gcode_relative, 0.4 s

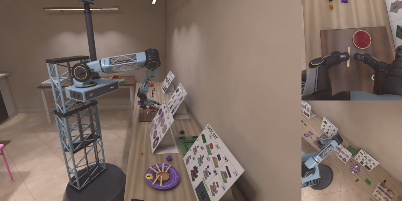R 201 623 68, -14 57 -81, 91 39 12, 10, tips 0 -18 158, 30 125 157, 0 16 160, -30 125 157. Base. Camera 1153 -839 792, -50 80 -34, 85 53 -2

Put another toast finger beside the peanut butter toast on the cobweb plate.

G91 G1 X-0.1 Y0.2 Z-5.3 A0.0 B0.0 C0.0 S16.8
M100 (thumb) 0.0 -3.8 0.0
M100 (middle) 0.0 3.9 0.1
